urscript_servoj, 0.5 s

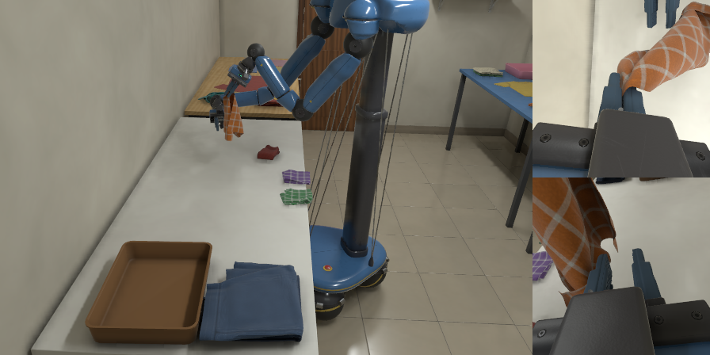R joints 14 29 53 74 -100 -102, 586 -124 185, 3 97 -24, 100 -3 0, 27. L joints -34 29 113 -11 -109 -78, 561 -57 370, 54 -15 -83, -80 22 -56, 6. Torso joints 762. Base. Camera 825 1898 950, -20 -87 -45, -98 21 2
servoj([0.2450, 0.4982, 0.9204, 1.2903, -1.7378, -1.7738]) # right
rq_move(181) # right
servoj([-0.5859, 0.5076, 1.9744, -0.1839, -1.9063, -1.3696]) # left
rq_move(239) # left
set_torso([0.762])
set_base([0.000, 0.000, 0.0000])

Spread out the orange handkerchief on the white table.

rq_move(245) # left
set_base([0.000, 0.000, -0.0001])
